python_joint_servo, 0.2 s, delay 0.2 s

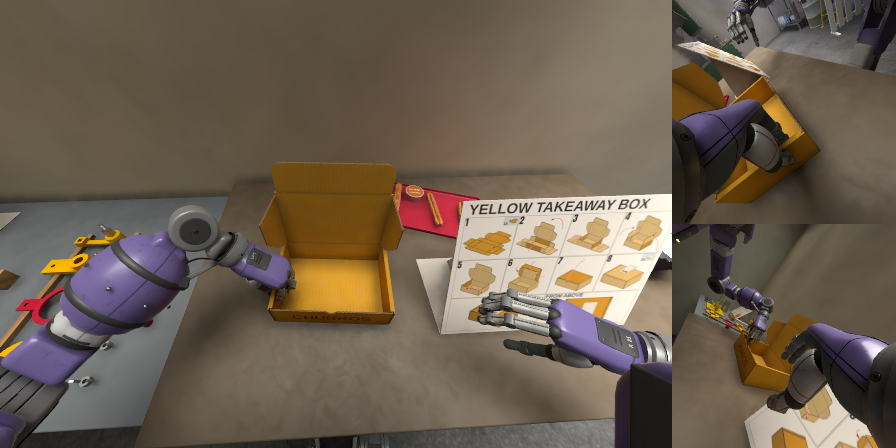R joints -24 34 42 123 125 -71 -82, 258 -269 929, 31 53 -79, 39 68 62, 62, tips 15 8 124, 21 85 125, 4 86 125, -12 86 122. L joints 44 43 -31 115 79 -83 -57, 364 127 842, 1 0 -100, 15 99 0, 3, tips 16 -34 124, 22 -53 126, 4 -52 124, -13 -50 121. Torso joints 440. Base. Head -1 50. Camera 160 -1 1319, 64 -1 -76, -1 -100 0
right.servo_j([-0.422, 0.599, 0.738, 2.151, 2.178, -1.232, -1.437])
right.gripper.move(0.062)
right.move_thumb(0.015, 0.008, 0.124)
right.move_index(0.021, 0.085, 0.125)
right.move_middle(0.004, 0.086, 0.125)
right.move_ring(-0.012, 0.086, 0.122)
left.servo_j([0.768, 0.751, -0.541, 2.002, 1.375, -1.457, -0.988])
left.gripper.move(0.003)
left.move_thumb(0.016, -0.034, 0.124)
left.move_index(0.022, -0.053, 0.126)
left.move_middle(0.004, -0.052, 0.124)
left.move_ring(-0.013, -0.050, 0.121)
torso.move(0.440)
base.move(0.000, 0.000, 0.000)
head.move(-0.013, 0.870)

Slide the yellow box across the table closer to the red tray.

right.move_thumb(0.015, 0.009, 0.124)
right.move_index(0.021, 0.085, 0.126)
right.move_middle(0.004, 0.086, 0.126)
left.servo_j([0.814, 0.774, -0.504, 1.867, 1.445, -1.482, -1.100])
left.gripper.move(0.000)
left.move_thumb(0.017, -0.069, 0.108)
left.move_index(0.019, -0.030, 0.115)
left.move_middle(0.004, -0.045, 0.120)
left.move_ring(-0.012, -0.046, 0.119)
